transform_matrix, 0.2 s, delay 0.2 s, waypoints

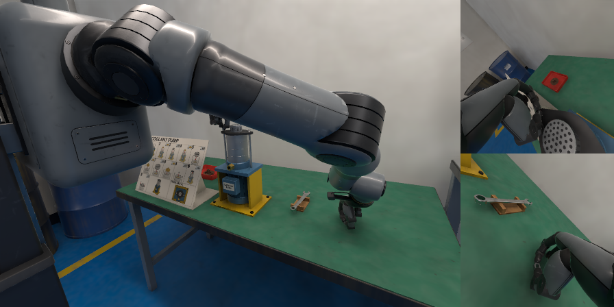R 627 -388 -2, 0 0 -100, 93 38 0, 1, tips 17 33 107, 25 57 108, 6 45 64, -14 42 56. L 567 75 315, 1 0 -100, -29 -96 0, 0, tips 18 -34 107, 25 -58 109, 6 -44 73, -13 -40 65. Base. Camera -94 -499 456, 74 61 -27, 62 -78 -8
right matrix: -0.378 0.926 -0.001 0.627 0.926 0.378 0.001 -0.388 0.001 -0.001 -1.000 -0.002; gripper: 0.001; thumb: 0.017 0.033 0.107; index: 0.025 0.057 0.108; middle: 0.006 0.045 0.064; ring: -0.014 0.042 0.056
left matrix: 0.957 -0.291 0.006 0.567 -0.291 -0.957 -0.003 0.075 0.007 0.001 -1.000 0.315; gripper: 0.000; thumb: 0.018 -0.034 0.107; index: 0.025 -0.058 0.109; middle: 0.006 -0.044 0.073; ring: -0.013 -0.040 0.065
base: 0.000 0.000 0.000

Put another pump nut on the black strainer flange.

right matrix: -0.378 0.926 -0.002 0.627 0.926 0.378 0.001 -0.388 0.002 -0.001 -1.000 -0.003; gripper: 0.000; thumb: 0.018 0.040 0.104; index: 0.024 0.050 0.105; ring: -0.013 0.042 0.056
left matrix: 0.537 -0.844 0.004 0.569 -0.844 -0.537 -0.004 0.075 0.005 -0.001 -1.000 0.315; thumb: 0.019 -0.041 0.104; index: 0.025 -0.049 0.104; middle: 0.006 -0.044 0.068; ring: -0.013 -0.040 0.060
base: 0.000 0.000 -0.001
